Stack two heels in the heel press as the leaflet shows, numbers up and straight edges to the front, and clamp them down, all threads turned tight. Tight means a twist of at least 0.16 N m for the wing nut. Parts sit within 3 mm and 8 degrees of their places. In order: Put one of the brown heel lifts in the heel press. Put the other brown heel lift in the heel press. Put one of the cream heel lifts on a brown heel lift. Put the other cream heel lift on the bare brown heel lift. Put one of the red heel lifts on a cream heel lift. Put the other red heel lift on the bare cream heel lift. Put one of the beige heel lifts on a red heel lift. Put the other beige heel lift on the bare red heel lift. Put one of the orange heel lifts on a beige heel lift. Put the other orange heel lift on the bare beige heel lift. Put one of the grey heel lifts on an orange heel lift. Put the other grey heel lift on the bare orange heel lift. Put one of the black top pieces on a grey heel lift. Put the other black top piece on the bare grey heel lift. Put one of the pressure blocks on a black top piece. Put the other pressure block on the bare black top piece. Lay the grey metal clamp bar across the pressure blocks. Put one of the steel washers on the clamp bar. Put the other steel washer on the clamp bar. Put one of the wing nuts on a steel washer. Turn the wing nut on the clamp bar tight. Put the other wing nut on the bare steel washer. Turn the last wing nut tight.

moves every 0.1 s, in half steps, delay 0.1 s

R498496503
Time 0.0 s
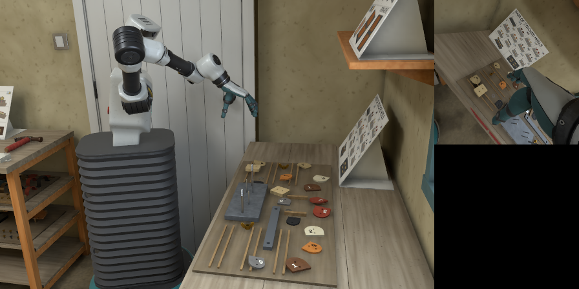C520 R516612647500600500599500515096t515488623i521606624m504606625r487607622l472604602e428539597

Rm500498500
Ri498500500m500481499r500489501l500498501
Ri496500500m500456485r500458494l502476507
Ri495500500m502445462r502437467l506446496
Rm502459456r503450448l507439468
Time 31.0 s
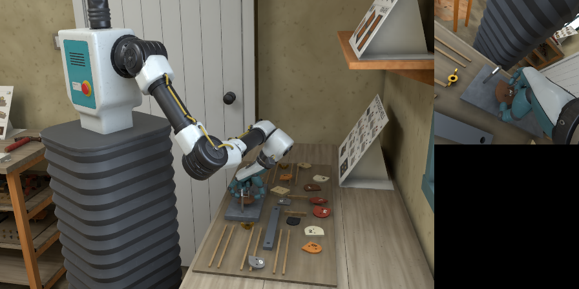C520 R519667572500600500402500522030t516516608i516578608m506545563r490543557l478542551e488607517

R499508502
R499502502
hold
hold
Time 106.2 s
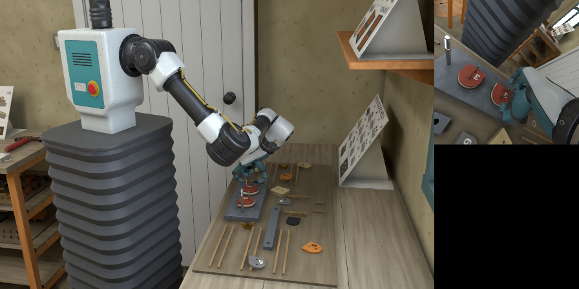C520 R524660594501600500402501521032t516515608i516580609m506544574r490540564l479538557e504601529

R499430502r500500502
R499440502l501500501
R499456502
Rl500501501
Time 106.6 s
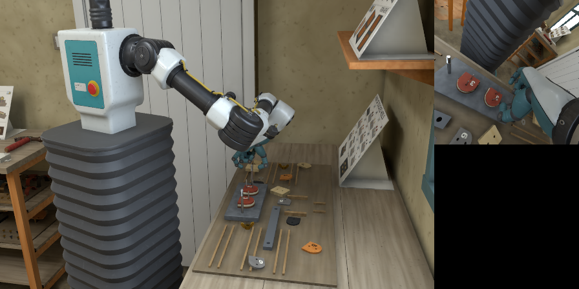C520 R524646594501600500402501521032t516515608i516580609m506544574r490540566l479538559e513586523

R497494500
hold
hold
B503501497
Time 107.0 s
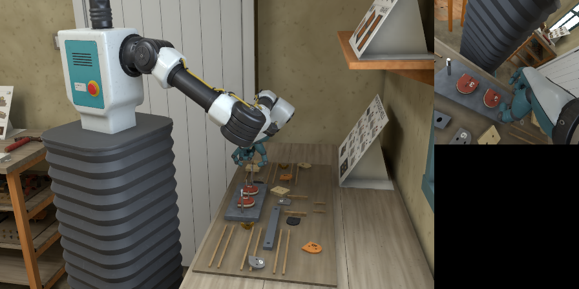C520 R524646594500600500402500521032t516515608i516580609m506544574r490540566l478539559e514585523

B511505489
R499498504 B523510478
B533515469
B540517463
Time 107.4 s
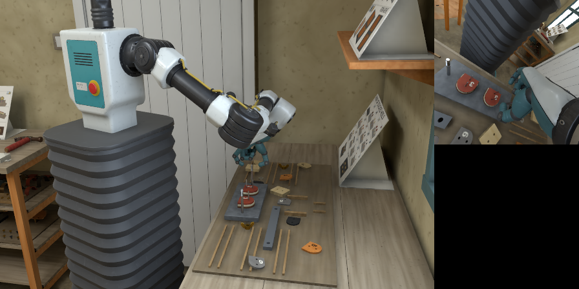C520 R525646594501600500403500525032t516515608i516580609m506544574r490540566l478539559e512586525

B541518462
B538516465
B530513472
B519508481
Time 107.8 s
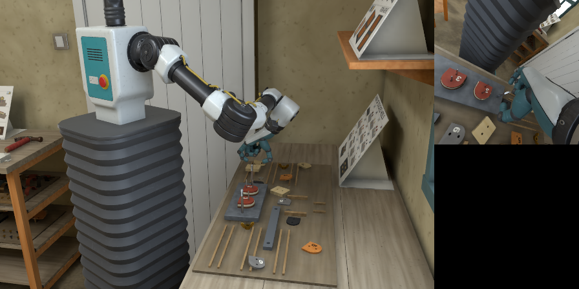C520 R529646603500600499406501535032t516515608i516580609m506544574r490540566l478539559e509586532

B508503491
hold
hold
hold
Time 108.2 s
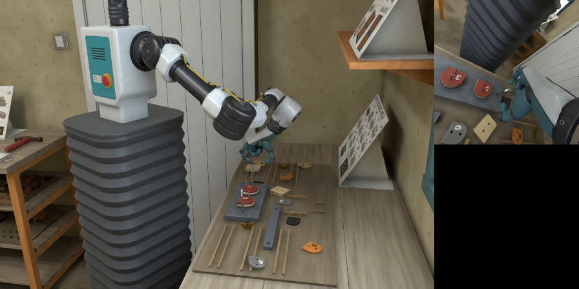C520 R530646602500600500407500538032t516515608i516580609m506544574r490540566l478539559e508584534

hold
hold
hold
hold
